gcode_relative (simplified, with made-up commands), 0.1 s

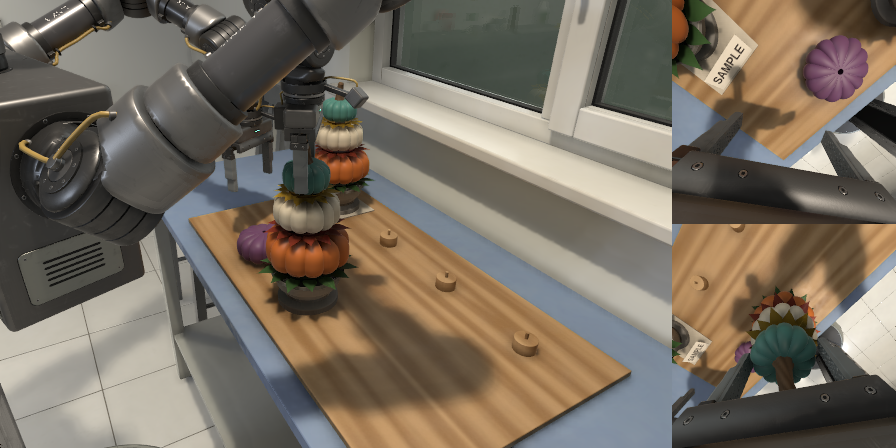R 407 -216 259, 0 0 -100, -78 -62 0, 89. L 506 56 144, 0 -1 -100, -98 -22 0, 110. Base. Camera -135 -777 583, 65 59 -47, 68 -74 2

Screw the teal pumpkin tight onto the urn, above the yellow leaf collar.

T1 G91 G1 X0.0 Y0.0 Z0.0 A0.0 B0.0 C0.0 S95.2
